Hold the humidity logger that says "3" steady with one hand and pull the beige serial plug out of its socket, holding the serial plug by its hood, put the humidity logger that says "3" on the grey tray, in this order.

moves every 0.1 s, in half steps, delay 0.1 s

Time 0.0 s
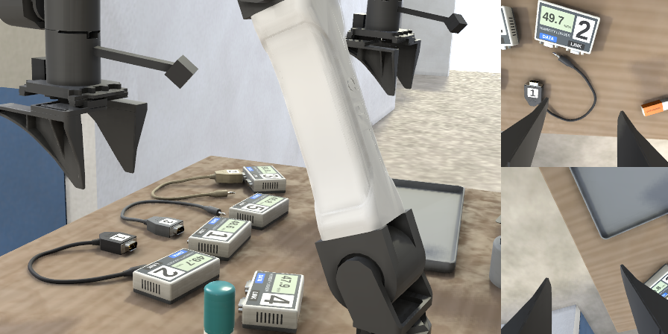C514 R563538538500600499445499417075 L461549427500600501445501416075

hold
R492504499500496500500 L507502511504502501500
R477510499501492503500 L517504526507506504500
R456518498500486506500 L530508550511512510500
R440524497501480509500 L545512574519518513500
R425530499501474511500 L556516594524522516500
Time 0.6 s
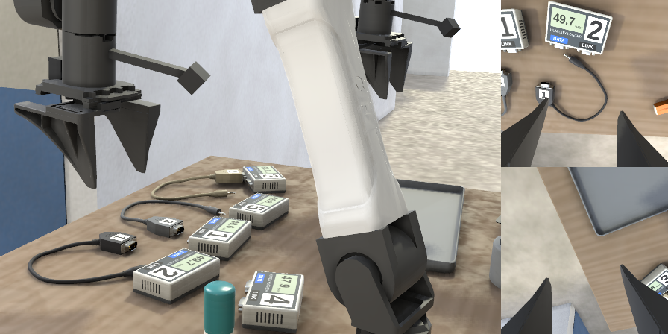C514 R560540538499600499448499414075 L463549431498600504442502418075

R415534497501472511500 L561516604526524517500
R410536498501470511500 L565518610526524517500
R413538497501470511500 L568518608526524517500
R411538496501470511500 L567518610528526518500
R411538496501470511478 L565518610527526519500
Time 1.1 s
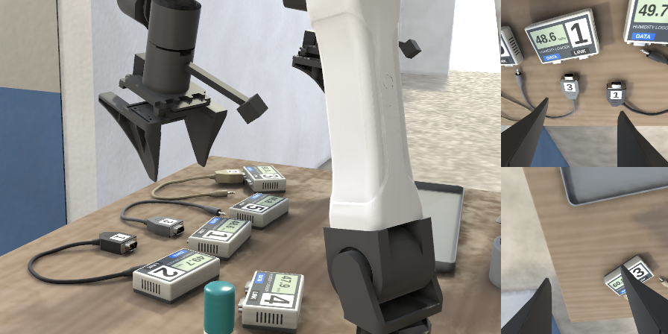C514 R539548537490600499471496404075 L478554457486595527425508434075

R411538496500470513500 L564518607527526519500
R411538496500468513500 L564520605525524519500
R411536496501468511500 L564518605525524519500
R410538498501468511500 L566520608525526519500
R411538496500470513500 L566520608527526519500
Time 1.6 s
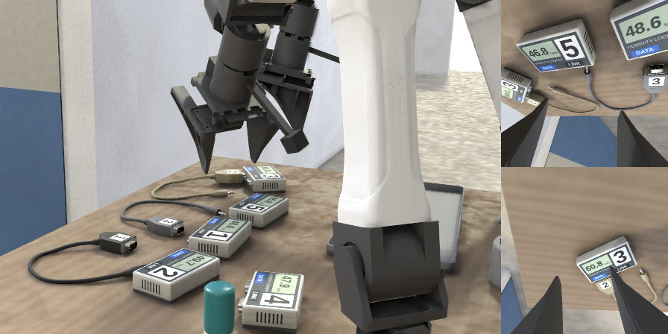C514 R519557536482598496495495400053 L493558483481584551412508454075

R411538496500470513500 L566522608527526519500
R415534495501472511500 L561520602525524519500
R425532497501474509500 L555518590520522515500
R440526497501478509500 L545514569517518514500
R454520498500484506500 L531508552513512511500
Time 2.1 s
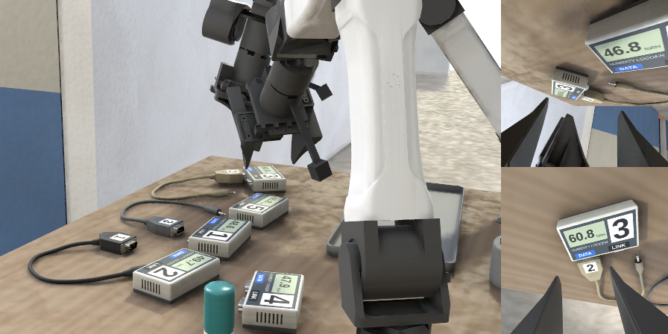C514 R502564535477597492515496401053 L506562504482571568404503471075

R470512496501490504500 L519504533508508507500
hold
R494502498499498502500
L499498504501500503500
hold
hold
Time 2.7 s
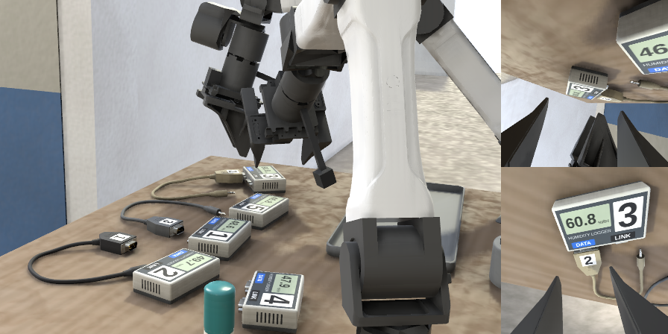C514 R496566535474596491522497403053 L511563511483566573403501477075

R494510498497498501500 L495510509501502503500
R490520497494498500500 L491524516501504503500
R487532494492498498500 L487538527
R488540492490498497500 L484546537501506503500
R489542494492500498500 L484546541
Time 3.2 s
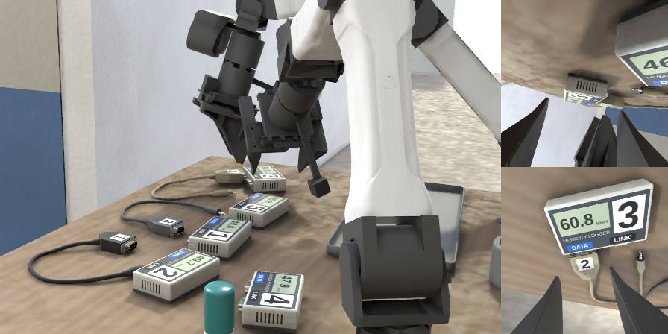C514 R495570534475596487523493403053 L509568514484566573402500478075

R491538495 L487538540499504502500
R492532498 L489526534
R494524498498500499500 L493516527
R496516499 L496512518500502500500
hold
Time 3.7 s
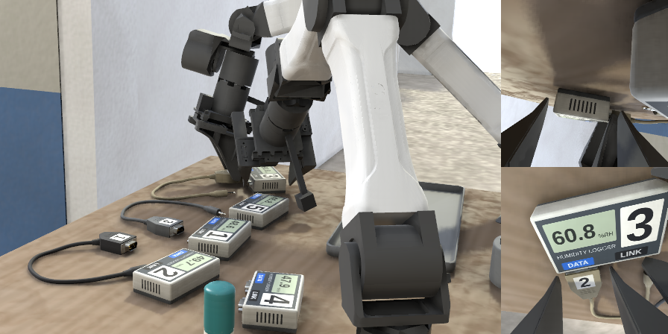C514 R493577533477596485523490403053 L506575522484566574402499480075

hold
hold
R496504499499500502490 L499502504
R494506498499500502460 L498502508500502500460
R496504499497500501460 L500502506500502500460
R496502499497500501490 L501502503498502499460
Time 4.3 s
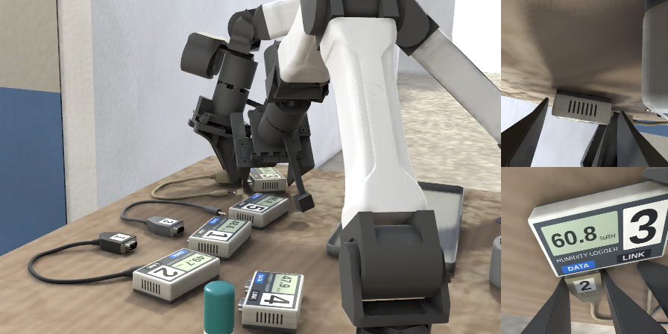C514 R493578533476596485523490403032 L506576523484565574402499480066

R497502497498500499490 L500502500498502499490
R499502497498500499490 L502506494496502499490
L507530471484502497490
R495502496499500502500 L514556446470502494500
R484500497499498508500 L521568429463504492500
R471498499498494514500 L532576416456508488500
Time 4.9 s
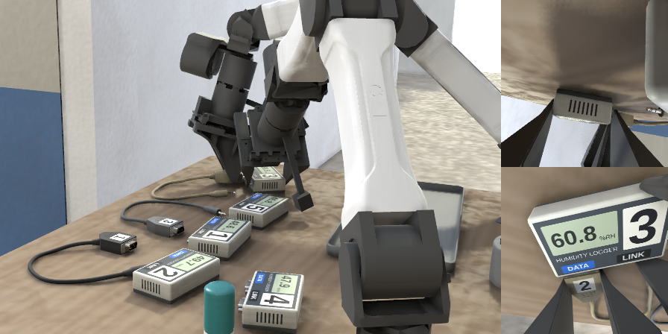C514 R493578533477596485523490403032 L506576523485566573402499481061

R456496498498492520500 L539584406449512483500
R442494498500490527500 L548594392444514479500
R431492498500486532500 L558600382439516476500
R418488499502482539500 L567604373435520473500
R406484499502480545500 L576608363430524469500
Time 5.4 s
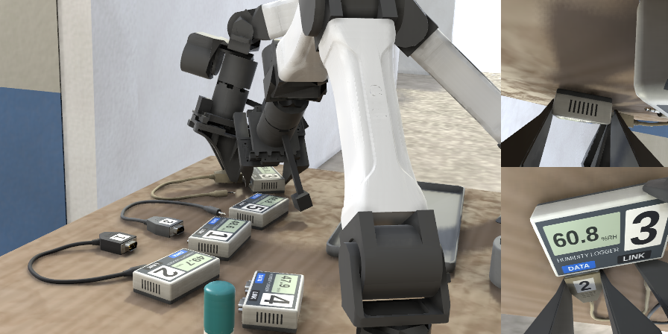C514 R492578532476595483527489404032 L507577522487568572401499483061

R395482499502482551500 L585610357427526466500
R390480502500496551500 L581610356427522466500
R387480503497512547500 L577610355427518466500
R389480504494524544500 L573610355427514466500
R393480505494526544500 L569610354428512468500
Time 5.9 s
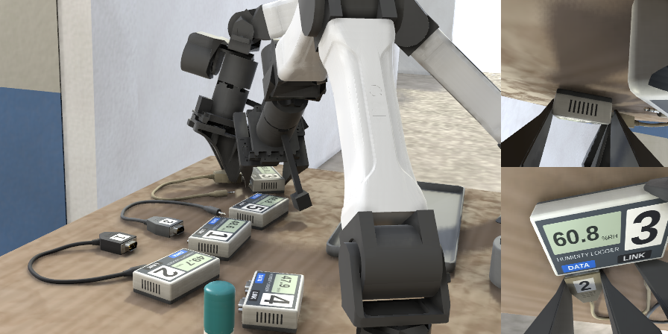C514 R492578532475595483524489404032 L508578521488569572401499483061

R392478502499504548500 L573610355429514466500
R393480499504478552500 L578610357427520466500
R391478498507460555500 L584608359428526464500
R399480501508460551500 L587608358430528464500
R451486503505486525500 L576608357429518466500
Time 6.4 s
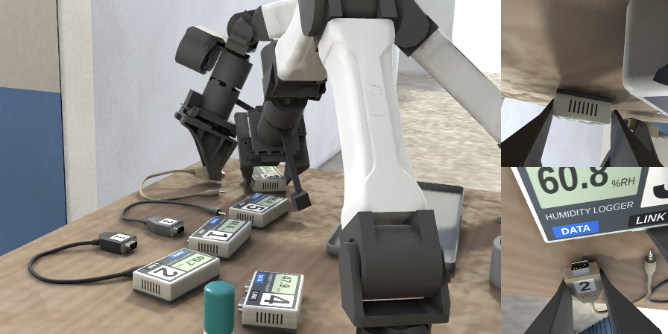C514 R482576532460590481531494405032 L509578521491569572401500488061

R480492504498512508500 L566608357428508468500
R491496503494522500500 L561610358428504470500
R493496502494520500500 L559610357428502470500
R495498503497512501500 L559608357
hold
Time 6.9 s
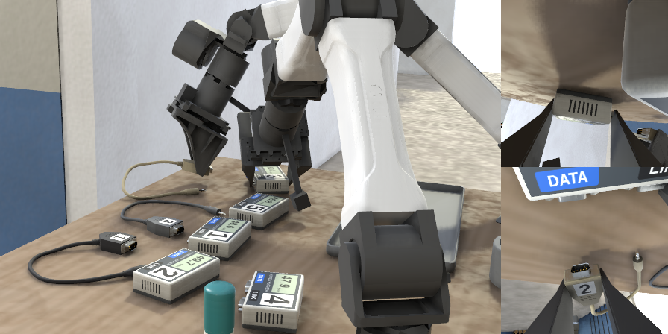C514 R478575532456588482525493403032 L509578521492569572401500489061

hold
hold
R509506499500502494500 L546590380439500474500
R518516495501502485500 L534572402452496480500
R522518497501500484500 L527562416459494483500
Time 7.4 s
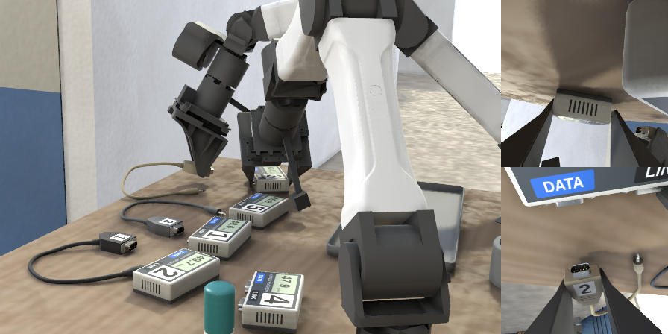C514 R479576532457589482524492403032 L509578522492569572401500489061

R518518497500500487500 L521556429465494486500
R514514496499500489500 L512546443470492488500
R511514497499500491500 L505534459478492491500
R511512497501500492500 L493518483490490497500
R509510499500500494517 L487504502499490502500
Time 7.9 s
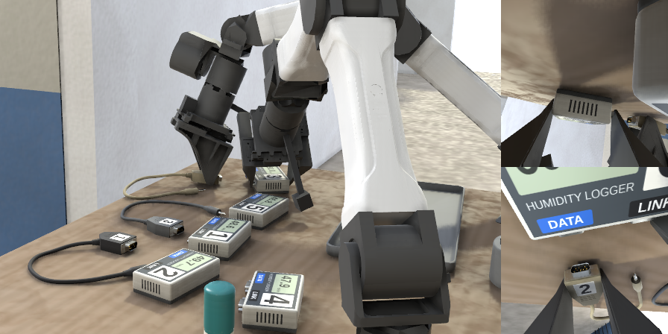C514 R483579531466592482523490403032 L508576522489567574401500486061

L487500506501490503500
hold
R503510503503500497500
R505510504 L499500497
L499488496
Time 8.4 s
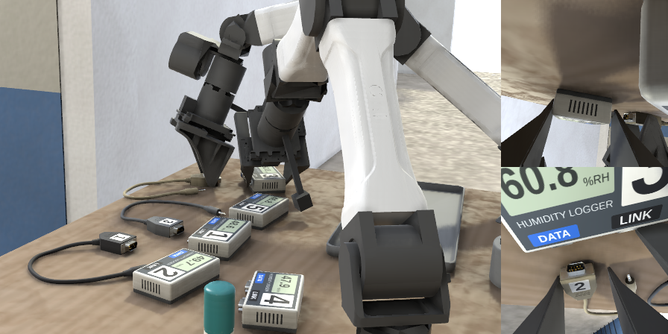C514 R483579530467592481523489403049 L506575523485566574402499482061

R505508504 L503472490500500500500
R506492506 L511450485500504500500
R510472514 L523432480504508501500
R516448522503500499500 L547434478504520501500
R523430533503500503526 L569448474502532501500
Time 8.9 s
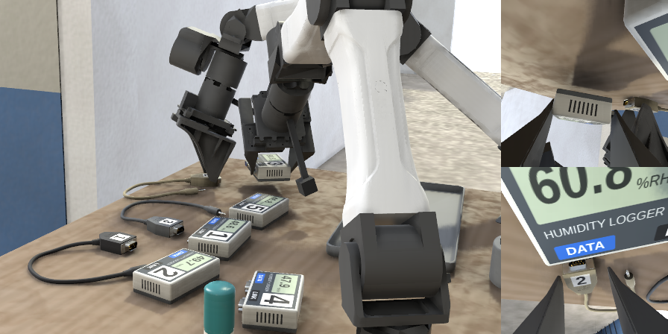C514 R484576531467593482523489403049 L509567519488566574401499485061

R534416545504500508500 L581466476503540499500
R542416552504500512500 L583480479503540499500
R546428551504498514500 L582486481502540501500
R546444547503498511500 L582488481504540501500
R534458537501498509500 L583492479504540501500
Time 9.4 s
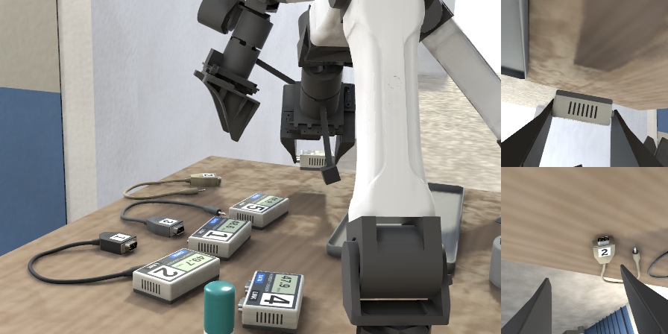C514 R493559542461591484523493403075 L528562514510567574401499515061

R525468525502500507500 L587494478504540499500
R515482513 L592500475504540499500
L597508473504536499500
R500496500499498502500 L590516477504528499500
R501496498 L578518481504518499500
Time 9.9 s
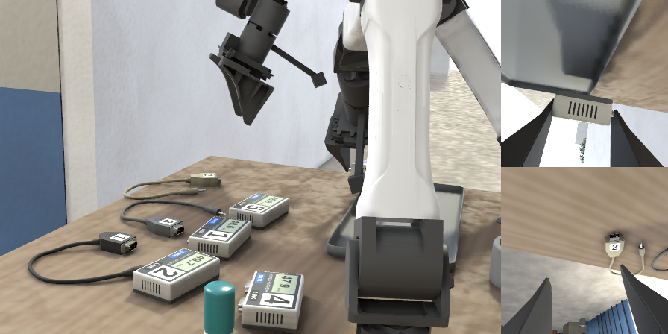C514 R497554547458590486523495403075 L546564507530567568409500541061

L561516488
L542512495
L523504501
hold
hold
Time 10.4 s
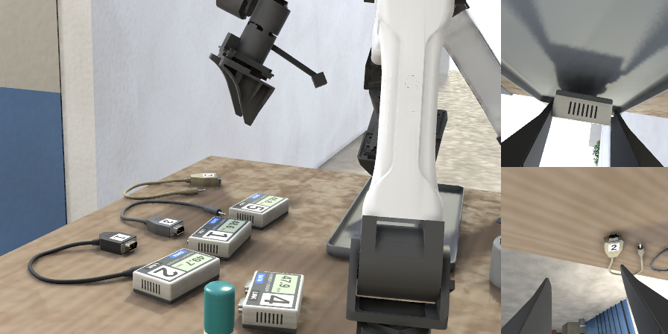C514 R497554547458589485523495403075 L559569503536567565413499548061

hold
L502506507
L501516509
L499524508
L502524507
L500526500
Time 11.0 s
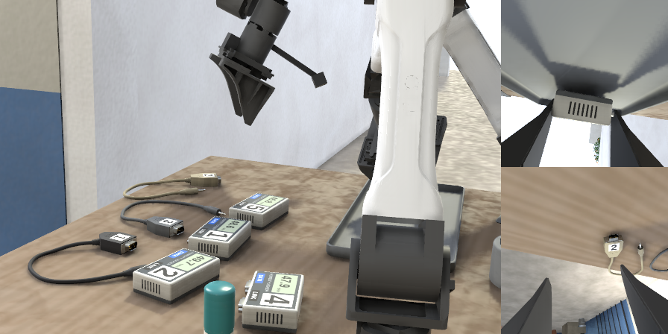C514 R497554547458589485523495403075 L559571504536565567413499549061

L496528494
hold
L494526485
hold
hold
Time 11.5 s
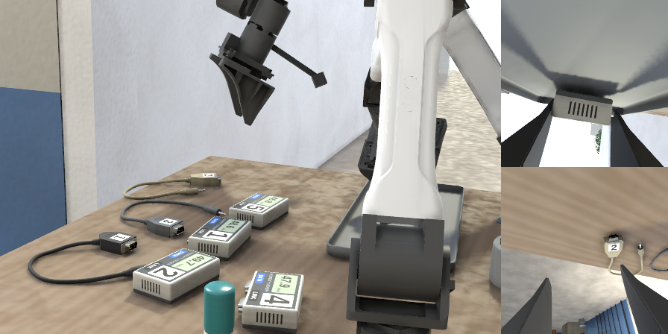C514 R497554547458589485523495403075 L560572506537562569413498549061

L494524481489498503514
hold
hold
hold
L495508490
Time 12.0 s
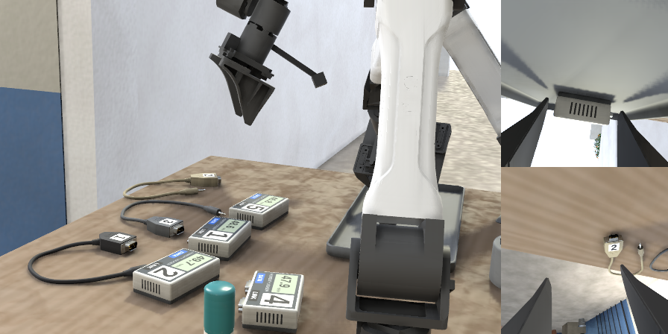C514 R497554547458589485523495403075 L560574505537564568413499548075

L490494486
L485474480
L480444470
L475424460499500502500
L471410453
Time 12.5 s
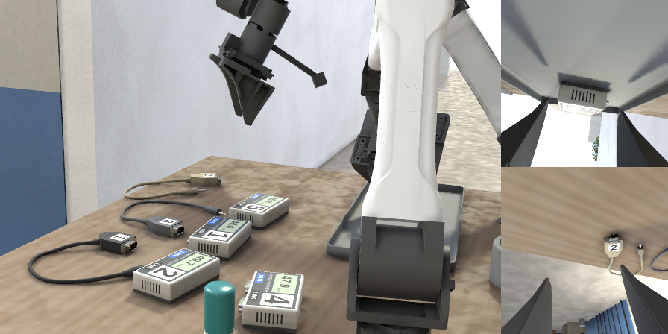C514 R497554547458589485523495403075 L557569502536565567412500548075

L471408448
L474416451
L481430460
L489458475
L496480488
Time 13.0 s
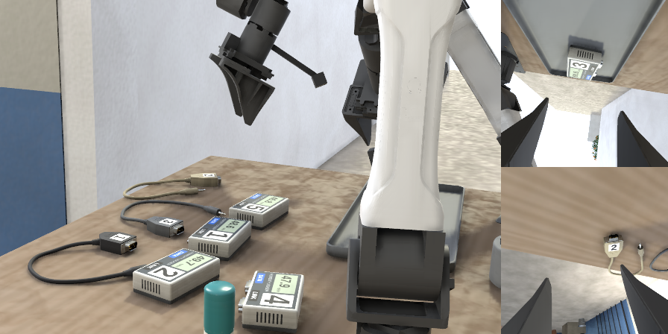C514 R497554547458589485523495403075 L551549491536565567412499548075

hold
hold
hold
hold
hold
